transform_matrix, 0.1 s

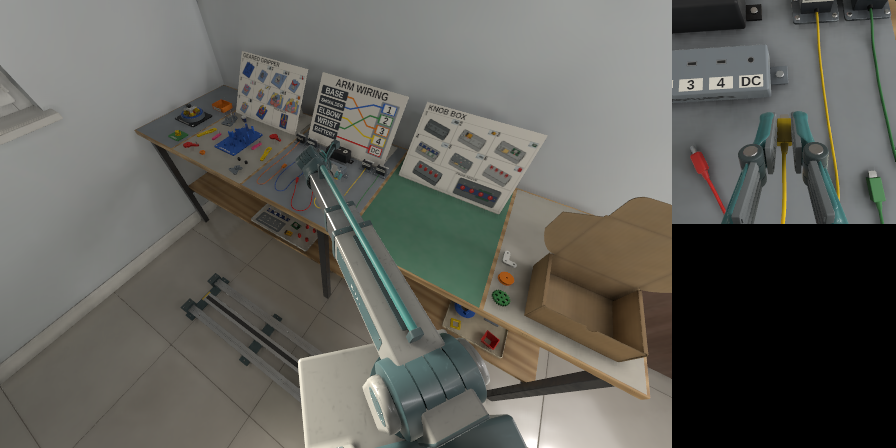R 797 9 870, 47 -47 -75, -70 -71 1, 12. Base. Camera 28 156 1561, 60 -11 -79, -19 -98 0
matrix: 0.535 -0.705 0.466 0.797 -0.526 -0.709 -0.469 0.009 0.661 0.005 -0.750 0.870; gripper: 0.012
base: 0.000 0.000 0.000

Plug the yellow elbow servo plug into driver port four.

matrix: 0.621 -0.697 0.359 0.814 -0.601 -0.717 -0.354 0.006 0.504 0.004 -0.864 0.881; gripper: 0.000
